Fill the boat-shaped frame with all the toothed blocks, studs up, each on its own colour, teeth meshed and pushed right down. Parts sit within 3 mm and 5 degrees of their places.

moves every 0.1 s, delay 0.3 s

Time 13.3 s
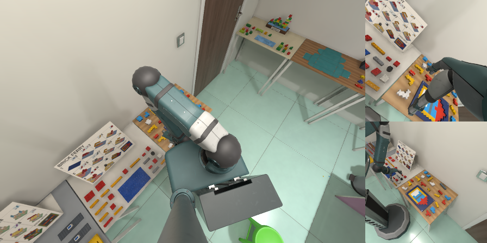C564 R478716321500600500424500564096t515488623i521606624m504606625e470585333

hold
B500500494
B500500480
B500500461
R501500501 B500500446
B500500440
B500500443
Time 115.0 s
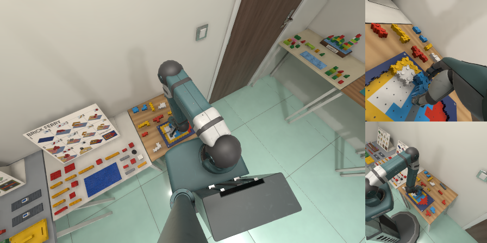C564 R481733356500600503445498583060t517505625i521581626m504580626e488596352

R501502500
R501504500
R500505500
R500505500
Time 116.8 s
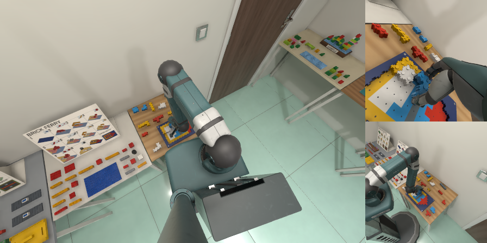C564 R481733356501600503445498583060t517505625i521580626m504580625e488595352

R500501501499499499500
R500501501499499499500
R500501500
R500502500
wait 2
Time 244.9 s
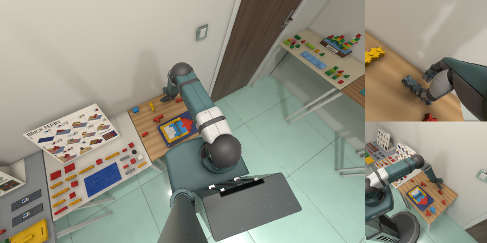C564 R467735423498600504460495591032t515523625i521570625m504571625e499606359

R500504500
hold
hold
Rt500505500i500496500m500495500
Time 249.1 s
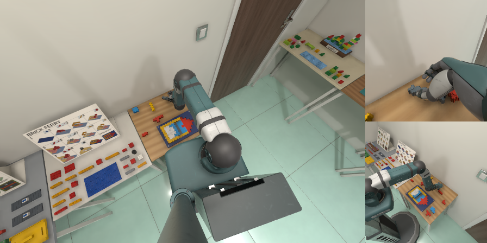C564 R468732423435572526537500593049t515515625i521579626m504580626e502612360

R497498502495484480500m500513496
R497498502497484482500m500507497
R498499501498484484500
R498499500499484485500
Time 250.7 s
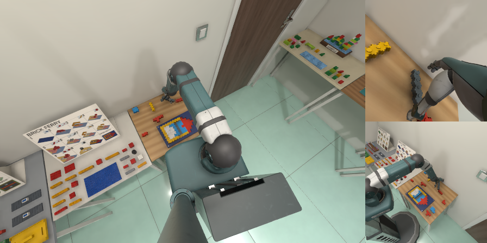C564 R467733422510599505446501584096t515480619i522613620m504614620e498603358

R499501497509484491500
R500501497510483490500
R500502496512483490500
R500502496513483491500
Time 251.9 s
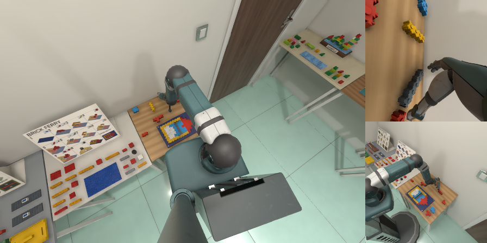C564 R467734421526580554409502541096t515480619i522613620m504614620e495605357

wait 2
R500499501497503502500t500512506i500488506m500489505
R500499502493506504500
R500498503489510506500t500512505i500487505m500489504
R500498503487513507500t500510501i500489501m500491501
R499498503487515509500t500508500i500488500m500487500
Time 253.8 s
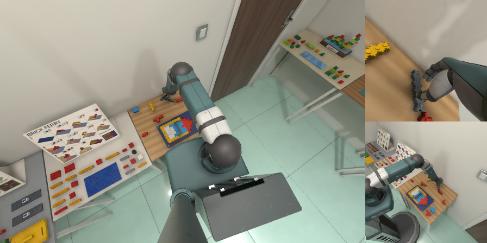C564 R467733422503600498458503591035t515521625i521571626m504571625e499603358

R502500502497514509500t500501500i500501500
R503500501498515510500t500498501m500502501
R502500500498516511500m500501500
R502500500499516512500
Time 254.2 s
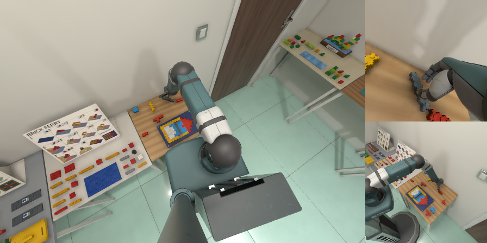C564 R467733423488599494479503598029t515525624i521568625m504569625e500603359

R502500500499516512500
R503500500500516513500
R503501499501515514500
R503501499502515514500
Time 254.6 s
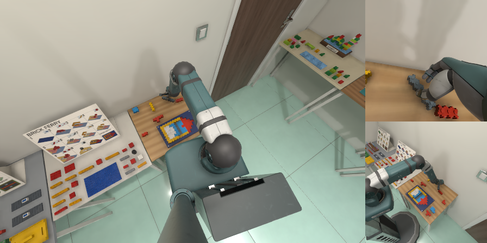C564 R467732423470595497501504600032t515523625i521570625m504570625e501603359

R502501499503514514500
R502501499503511513500
R502501499502508510500
R501500500501505505500
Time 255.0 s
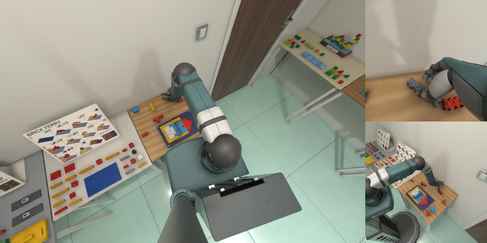C564 R467732423451587508522504597032t515523625i521570625m504570625e502605360

hold
R500500500
hold
hold
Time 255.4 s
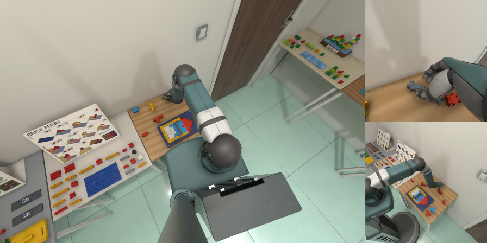C564 R468732423444582514530504595032t515523625i521570625m504570625e502607360

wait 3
R500508500
R500515500
R501518499500500500500
R501516500
R501510500
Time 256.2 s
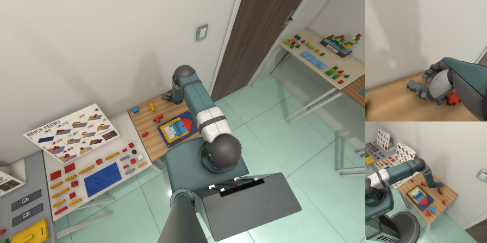C564 R467736423444582513529504595032t515523625i521570625m504570625e502610360

hold
R500500500
hold
Rt500505500i500495500m500496500
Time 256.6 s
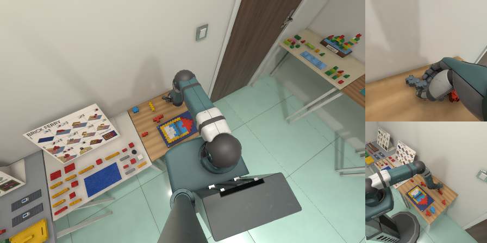C564 R468740423444582514530504595032t515523625i521570625m504570625e502615360

hold
Ri500495500m500496500
Rt500504499m500499500
R500500500501501501500t500504499i500498499m500499500
R501500499504504506500t500504499
R502501498506507511500
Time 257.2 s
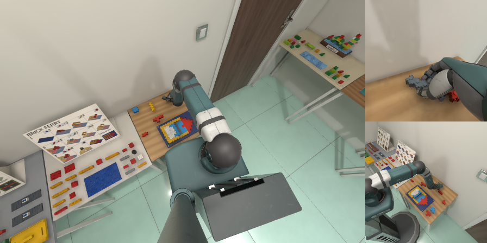C564 R468740423444582514530504595022t515528624i521565625m504566625e502615360

R502501498508508514500
R502502498508507514500
R501501498506504509500
R500500499502502504500i499498500
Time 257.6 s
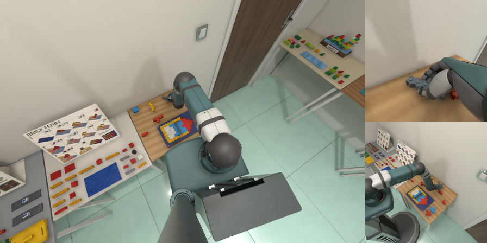C564 R468740423436573524537501593021t515530624i521565625m504566625e502619359

R500500500
hold
Rt500502500
Rt500501500i500499500
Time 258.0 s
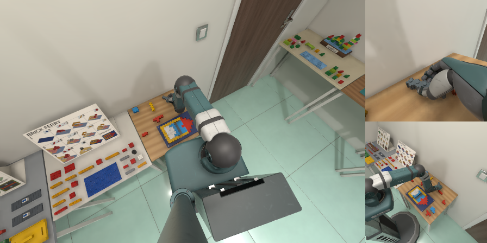C564 R468740423431566530541500591021t515530624i521566625m504566625e502622359

Rt500499500i500501500m500501500
Rt500497500i500504500m500504500
Rt500497500
Rt500497500m500502500
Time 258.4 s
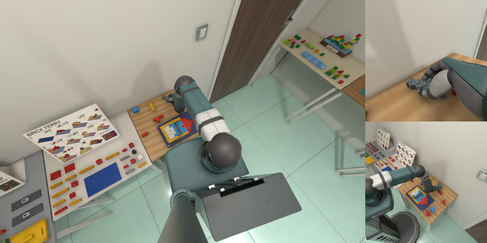C564 R468740423431566530541500591022t515529624i521566625m504566625e502622359

Rt500497500
hold
R500499500
R500493500
R500486500
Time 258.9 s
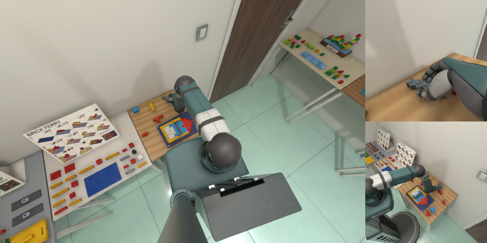C564 R468740423431566530541500591029t515525624i521569625m504569625e502622359

R500482500
R500483500
R500489500
hold
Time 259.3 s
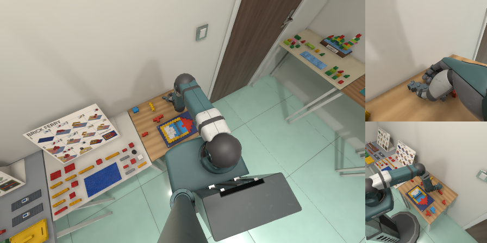C564 R468735423431566530541500591030t515524624i521569625m504569625e502617359

hold
hold
R499499500498497495500t500488500i500512500m500512500
R498499501496493488500t500476500i500524500m500524500
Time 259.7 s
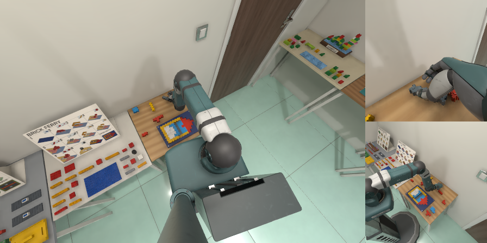C564 R468732423431566530541500591030t515524624i521569625m504569625e502615360

R498498502494489482500t500467499i500533499m500534500
R497497502493486479500t500465494i500534494m500530497
R497497502494484479500m500522495
R497498502495484480500m500512496
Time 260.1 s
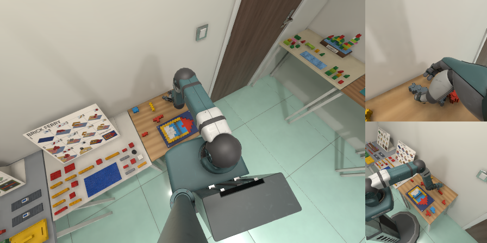C564 R468732423440577521532499595073t515504625i521592626m504591626e502610360

R498499501497484483500
R498499500498484485500
R497499501499484486500m500501499
R497500500500484486500
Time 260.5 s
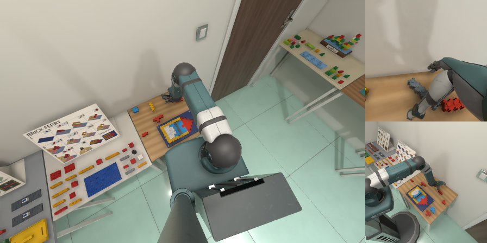C564 R467732423461592504510500600096t515480619i521614620m504613621e501604359

R498500500501483487500
R498500499502483487500
R497500499503483488500
R497500499503483489500
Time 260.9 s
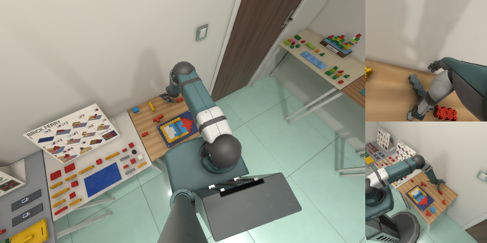C564 R467732422481598497486501599096t515480619i521614620m504614621e500603359

R498500499503484489500
R499500499504484489500
R499500498505483490500
R498501498506483490500
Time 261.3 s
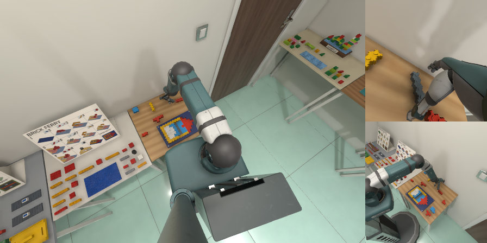C564 R467733422499600499462501593096t515480619i521614620m504614621e499603358

R498501498507483490500
R498501497507483490500
R499501497508484491500
R499501497509484491500
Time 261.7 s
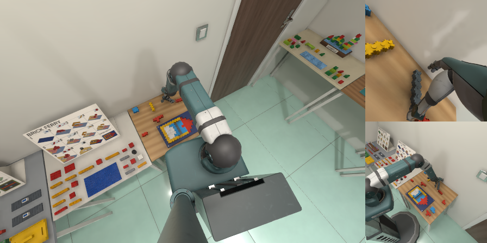C564 R467733422513599509440501580096t515480619i521614620m504614621e498603358

R500501496510484491500
R500501496511484491500
R500502496513483490500
R500502496514483490500
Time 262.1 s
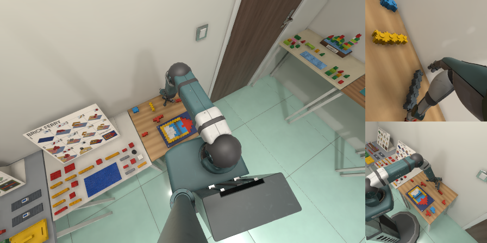C564 R467733421523594526423501564096t515480619i521614620m504614621e496603357

R500502497513487492500
R500501498510491495500
R500501499506495497500
hold
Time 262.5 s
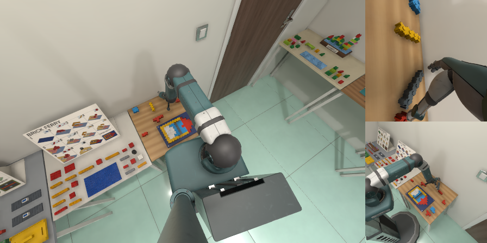C564 R467733421526583549411502545096t515480619i521614620m504614621e495605357

R501500500500500500500
hold
hold
R500500500
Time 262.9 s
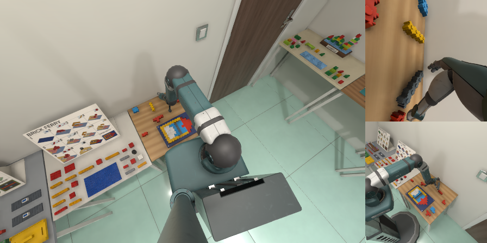C564 R467733420526580554409502541096t515480619i521614620m504614621e494605356

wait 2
R500508500
R500516500
R501519500
R500515500501500500500
R500509500
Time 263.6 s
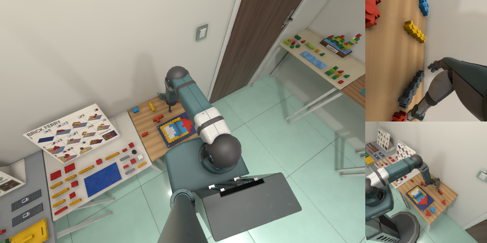C564 R467737421526580554409502541096t515480619i521614620m504614621e494609357

hold
hold
hold
Rt500506503i500494503m500496503
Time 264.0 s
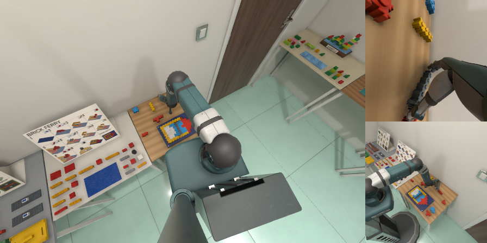C564 R467741421526580554409502541096t515480619i521614620m504614621e495613356

hold
Rm500495503
Rt500503501i500497501m500499500
Rt500503501i500497501
Rm500500499
R500500500497503502500t501503501
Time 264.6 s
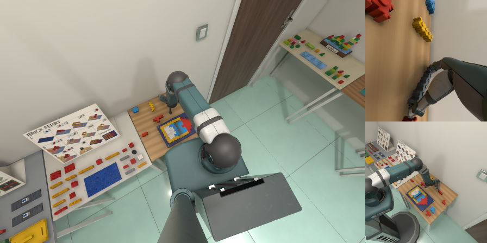C564 R467741421526580554409502541096t515484621i521609623m504610624e495613356

R500499501492508505500
R501498503486515510500i500498501m500498501
R501497505482523515500
R501497505480529519500
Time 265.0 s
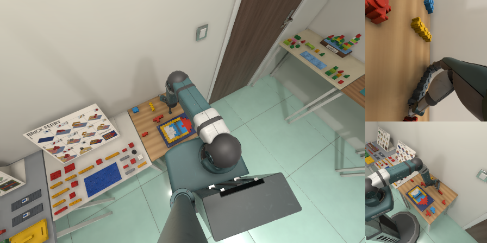C564 R467741421526583549411501545096t515486622i521608623m504611622e495612357

R502497505482533522500
R502498504486531520500
R502499503490524516500
R501499501495516511500
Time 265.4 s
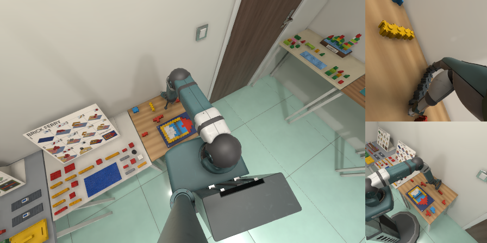C564 R467740421514598516436497577096t515486622i521606624m503611623e497610358

R501500500498507505500t499501500i500499501m501497501
hold
hold
hold
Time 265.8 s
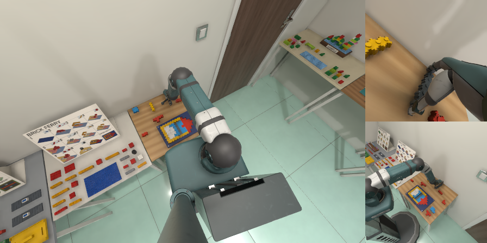C564 R467740421500600504458496591096t516487622i521606624m503611623e499610358

Rm500498500
R500499500t501500500i500501500m499500500
Rt500498499i500503499m500502499
hold
R500500500i500502499
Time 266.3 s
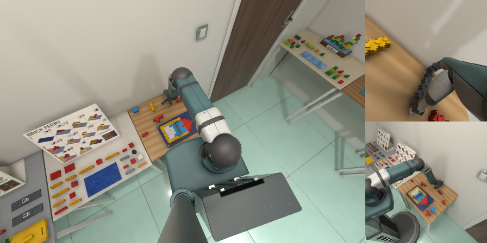C564 R467740421500600505458496590096t515487622i521605624m504611623e499610359

Rt500499500i500503498m500499500
Rt500499499
Rt500499499
hold
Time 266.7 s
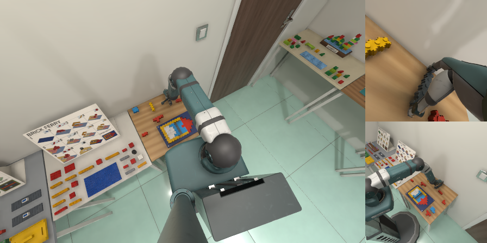C564 R467740421500600504457496590096t515485621i521608623m504613622e499610359

Rt500499500
hold
R501500501
R502500502500501500500
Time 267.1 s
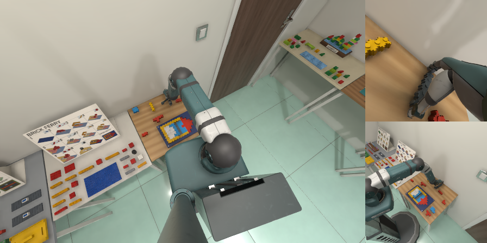C564 R467740421500600504457496590096t515483620i521610622m504612622e499610358

R502500502
hold
hold
hold
Ri500496502m500491502
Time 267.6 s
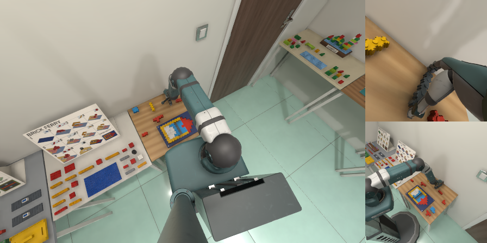C564 R468740422500600504458496591096t515483620i521610622m504612622e499610359

hold
Ri500496502m500492502
Ri500496502m501492502
Ri500496502m501492502
hold
Rt500502501i500496501m500495501
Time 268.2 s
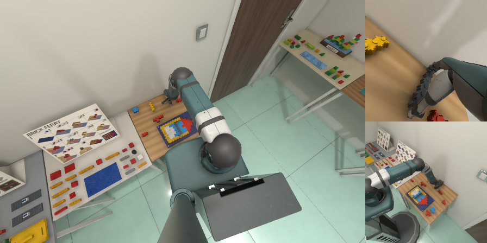C564 R468740422500600504458496591096t515483620i521607624m504605624e499610359

Ri499498501m500496500
Rm500497500
Rt499503501i499497501
hold
hold
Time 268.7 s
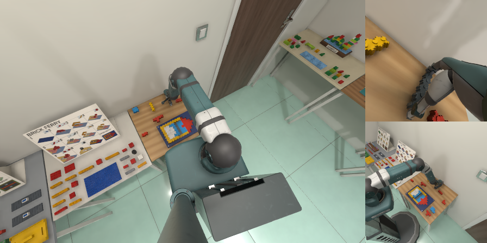C564 R468740422500600505458496591096t516481620i521603625m504602625e499610359

R500493499
R501485496
R504479486500500500500
R508479473500499500500
R512482462
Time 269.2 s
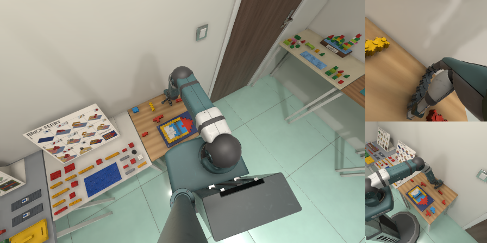C564 R468737421500600504458496591096t515481620i521603625m504602625e499607358

R514487454500498500500
R516492449500498499500
R516495446499498499500
R516498444499498499500
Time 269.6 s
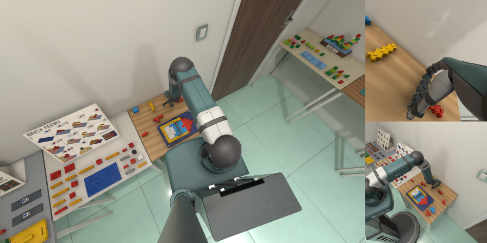C564 R473730407500600505457495590096t515481620i521603625m504602625e499594357

R517500444500497499500
R517502446500497499500
R516503448500497500500
R515505449499497500500
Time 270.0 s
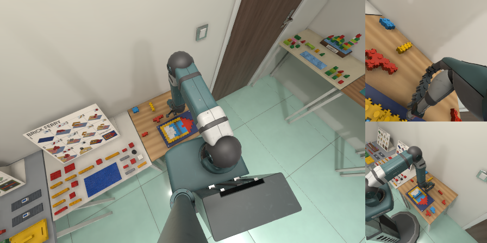C564 R480728384501600505453496588096t515481620i521603625m504602625e497589355

R514507451499497499500
R512506460500497499500
R509505470500498500500
R505503484
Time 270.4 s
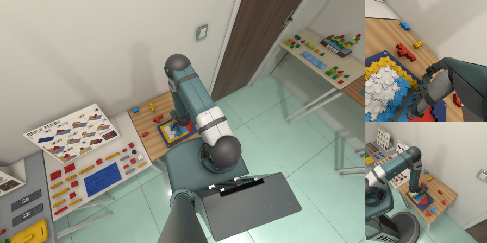C564 R486730362501600505450496586096t515481620i521603625m504602625e494592355

hold
hold
hold
hold
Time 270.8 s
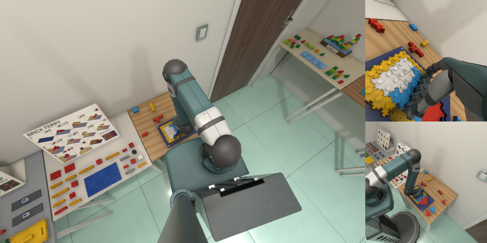C564 R489731354501600505448496585096t515481620i521603625m504602625e492597354

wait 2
R500503500
R499507500
R499506500
R500503500
R500502500
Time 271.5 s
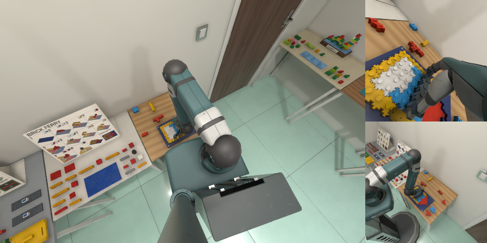C564 R489733354501600505448496585096t515481620i521603625m504602625e492598355

hold
R500501500
R500501500500499500500
R500501499
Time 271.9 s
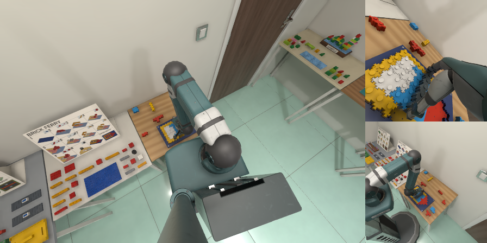C564 R489734354501600505448496585096t515481620i521603625m504602625e492599355

hold
R501501500500500500500
hold
R501502500
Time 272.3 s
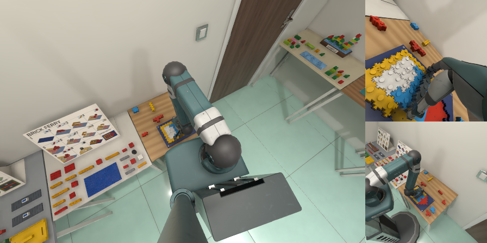C564 R488734354501600506447496585096t515481620i521603625m504602625e492599355

R500503500
R500504500
R500503500
hold
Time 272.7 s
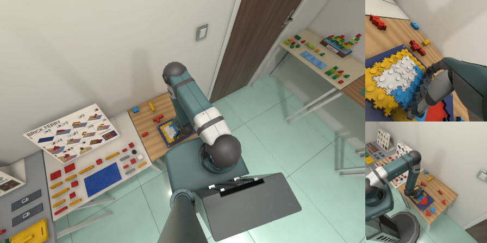C564 R489735354501600506448496585096t515481620i521603625m504602625e492600355

Ri500502499
Ri501504499
hold
Rt500502501i500501500m500497501
